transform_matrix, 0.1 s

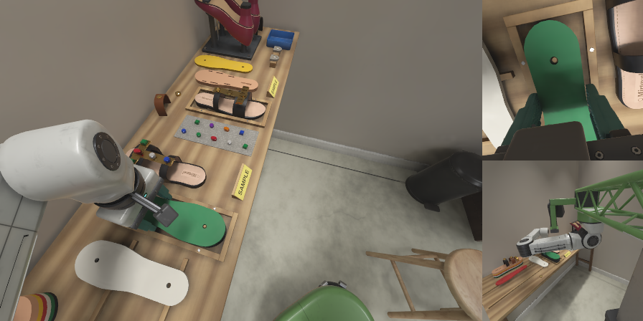R 678 280 52, 1 0 -100, 70 -71 0, 60. Base. Head -28 60. Camera 501 164 448, 44 -23 -87, -47 -88 0
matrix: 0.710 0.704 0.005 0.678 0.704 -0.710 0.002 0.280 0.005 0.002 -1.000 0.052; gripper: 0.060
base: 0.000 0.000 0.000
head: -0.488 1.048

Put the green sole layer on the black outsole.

matrix: 0.711 0.703 0.004 0.678 0.703 -0.711 0.003 0.279 0.005 0.001 -1.000 0.035; gripper: 0.051
